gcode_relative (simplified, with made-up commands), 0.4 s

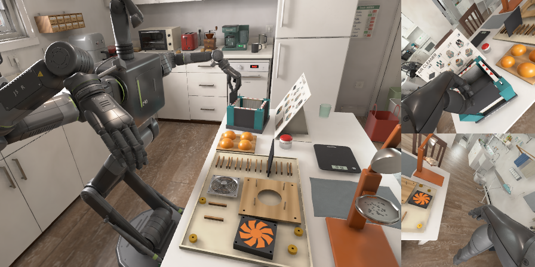R 275 -455 1160, 0 0 -100, 94 -34 0, 96, tips 15 -12 123, 21 106 124, 4 106 125, -13 107 122, -28 104 102. L 303 582 966, 3 0 -100, -98 18 -3, 1, tips 16 -37 124, 24 -54 125, 7 -53 125, -10 -42 56, -22 -42 51. Base. Camera 600 -840 1452, -31 83 -47, 95 32 -6

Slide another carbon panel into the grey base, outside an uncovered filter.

T2 G91 G1 X0.2 Y-0.7 Z-51.6 A0.0 B0.0 C0.0 S0.4
